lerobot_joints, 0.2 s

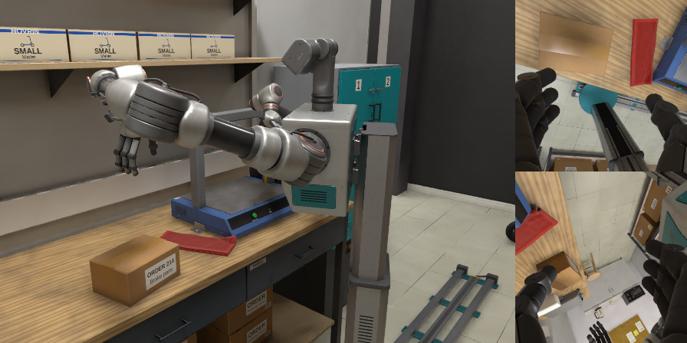R joints 19 73 2 137 -55 88 86, 265 -236 362, -12 65 -75, -85 33 42, 97, tips 0 -60 146, 23 55 147, 0 55 147, -23 55 147. L joints 123 47 -110 95 -61 79 -54, 537 199 406, 10 -26 -96, -16 -96 24, 98, tips 0 60 146, 23 -56 147, 0 -56 147, -23 -56 147. Torso joints 811. Base. Camera -94 1249 706, 25 -93 -27, -97 -26 0
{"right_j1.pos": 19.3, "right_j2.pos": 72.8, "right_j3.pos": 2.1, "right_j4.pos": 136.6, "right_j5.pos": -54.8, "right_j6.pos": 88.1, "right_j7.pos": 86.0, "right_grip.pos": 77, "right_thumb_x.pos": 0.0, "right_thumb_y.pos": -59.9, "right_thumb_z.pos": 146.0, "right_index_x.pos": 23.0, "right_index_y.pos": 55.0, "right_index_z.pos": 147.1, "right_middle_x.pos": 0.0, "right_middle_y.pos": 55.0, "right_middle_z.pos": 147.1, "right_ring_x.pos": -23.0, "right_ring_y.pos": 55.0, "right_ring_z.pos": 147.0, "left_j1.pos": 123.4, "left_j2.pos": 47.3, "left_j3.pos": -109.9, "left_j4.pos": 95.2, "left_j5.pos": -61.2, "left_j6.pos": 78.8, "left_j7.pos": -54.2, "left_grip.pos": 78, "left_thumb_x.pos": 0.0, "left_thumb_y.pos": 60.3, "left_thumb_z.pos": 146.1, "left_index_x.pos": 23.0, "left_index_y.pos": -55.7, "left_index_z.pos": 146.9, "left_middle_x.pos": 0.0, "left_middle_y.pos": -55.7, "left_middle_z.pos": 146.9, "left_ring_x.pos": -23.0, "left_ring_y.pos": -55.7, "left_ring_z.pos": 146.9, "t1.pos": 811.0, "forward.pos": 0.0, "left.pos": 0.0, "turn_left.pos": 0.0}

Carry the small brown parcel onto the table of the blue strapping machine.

{"right_j1.pos": 27.8, "right_j2.pos": 70.7, "right_j3.pos": -11.3, "right_j4.pos": 137.4, "right_j5.pos": -62.5, "right_j6.pos": 80.8, "right_j7.pos": 93.0, "right_grip.pos": 72, "right_thumb_x.pos": 0.0, "right_thumb_y.pos": -52.6, "right_thumb_z.pos": 145.9, "right_index_x.pos": 23.0, "right_index_y.pos": 52.4, "right_index_z.pos": 147.0, "right_middle_x.pos": 0.0, "right_middle_y.pos": 52.4, "right_middle_z.pos": 147.0, "right_ring_x.pos": -23.0, "right_ring_y.pos": 52.4, "right_ring_z.pos": 147.0, "left_j1.pos": 120.0, "left_j2.pos": 52.0, "left_j3.pos": -110.0, "left_j4.pos": 97.3, "left_j5.pos": -62.2, "left_j6.pos": 73.9, "left_j7.pos": -59.6, "left_grip.pos": 73, "left_thumb_x.pos": 0.0, "left_thumb_y.pos": 52.4, "left_thumb_z.pos": 146.0, "left_index_x.pos": 23.0, "left_index_y.pos": -53.1, "left_index_z.pos": 146.9, "left_middle_x.pos": 0.0, "left_middle_y.pos": -53.1, "left_middle_z.pos": 146.9, "left_ring_x.pos": -23.0, "left_ring_y.pos": -53.1, "left_ring_z.pos": 146.9, "t1.pos": 811.1, "forward.pos": -0.1, "left.pos": 0.0, "turn_left.pos": 0.0}
